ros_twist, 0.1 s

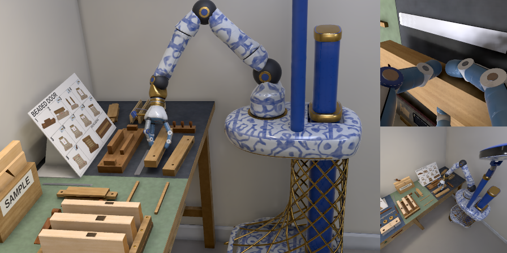R 482 232 54, 0 62 -79, -45 -70 -55, 31, tips 0 -11 146, 9 6 147, -42 24 149. Base. Camera -62 1806 908, 22 -88 -43, -98 -21 -8

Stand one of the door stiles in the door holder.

twist: {linear: {x: -0.007, y: 0.014, z: 0.176}, angular: {x: -0.23, y: -0.81, z: 0.29}}
gripper: {position: 0.016}
thumb: {thumb_x: 0.000, thumb_y: 0.000, thumb_z: 0.000}
index: {index_x: 0.000, index_y: 0.000, index_z: 0.000}
middle: {middle_x: 0.000, middle_y: 0.000, middle_z: 0.000}
cmd_vel: {linear: {x: 0.000, y: 0.000}, angular: {z: 0.00}}
